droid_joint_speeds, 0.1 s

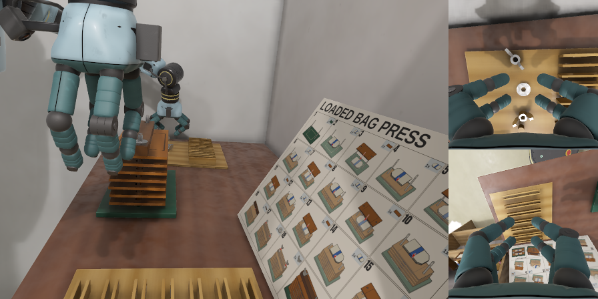R joints 92 73 -84 113 93 -97 -45, 429 -316 230, 0 0 -100, 9 100 0, 25, tips 19 -21 130, 19 21 131, -19 21 131, -19 -21 131. L joints 60 77 -81 91 -114 75 20, 433 517 46, 0 29 -96, 100 0 0, 35, tips 19 26 110, 19 -26 110, -19 -26 110, -19 26 110. Torso joints 739. Base. Camera 517 -639 333, 10 96 -27, 99 -7 10

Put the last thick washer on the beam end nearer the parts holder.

[0.00, 0.00, 0.00, 0.00, 0.00, 0.00, 0.00, 0.77, 0.000, 0.000, 0.000, 0.000, 0.000, 0.000, 0.000, 0.000, 0.000, 0.000, 0.000, 0.000, 0.00, 0.00, 0.00, 0.00, 0.00, 0.00, 0.00, 0.68, 0.000, 0.000, 0.000, 0.000, 0.000, 0.000, 0.000, 0.000, 0.000, 0.000, 0.000, 0.000, 0.000, 0.000, 0.000, 0.00]
